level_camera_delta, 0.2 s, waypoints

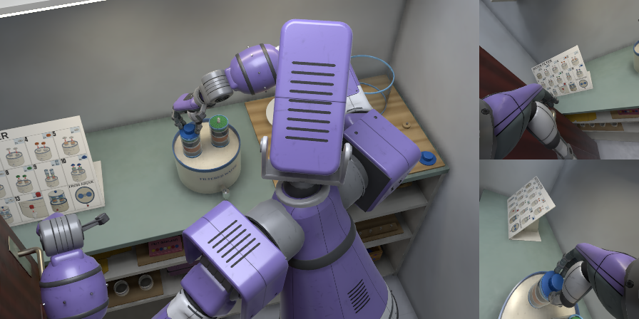R -178 1070 984, 1 100 0, -86 1 51, 37, tips 15 21 125, 24 73 125, 7 72 125, -10 40 66. L -414 995 558, 0 100 0, 67 0 -74, 96, tips 15 12 123, 21 -106 124, 4 -106 125, -13 -107 122. Base. Camera 1307, -2 78 63, 100 3 0

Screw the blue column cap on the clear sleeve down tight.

R499499502499462501498t500503500i500499500m500499500r500500500 L500500500500500500500 B500500500
